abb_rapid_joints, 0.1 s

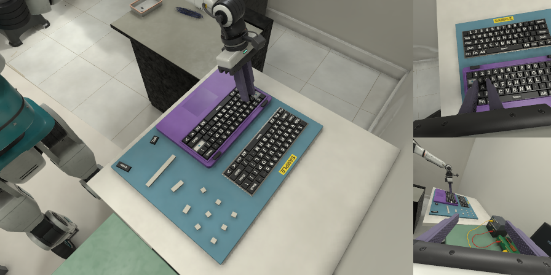R joints 6 29 28 129 -85 80 -49, 432 -206 1117, 54 82 -19, 83 -48 29, 128. L joints 67 81 -74 78 -91 63 -5, 499 575 900, 34 -1 -94, -3 -100 0, 22. Torso joints 379. Base. Camera 747 79 1559, -33 39 -86, 79 62 -2
T_ROB_R: MoveAbsJ [5.9,28.6,27.7,128.6,-84.6,80.3,-49.3], vmax, fine, tool0;
T_ROB_R: g_MoveTo 128.0;
T_ROB_L: MoveAbsJ [67.0,80.6,-73.8,78.5,-90.7,63.2,-4.7], vmax, fine, tool0;
T_ROB_L: g_MoveTo 21.6;
Set_torso [379.4];
Set_base [0.0,0.0,0.0];

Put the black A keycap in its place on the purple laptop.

T_ROB_L: MoveAbsJ [67.2,80.7,-73.7,78.6,-90.8,63.5,-4.7], vmax, fine, tool0;
Set_base [0.1,0.0,0.0];
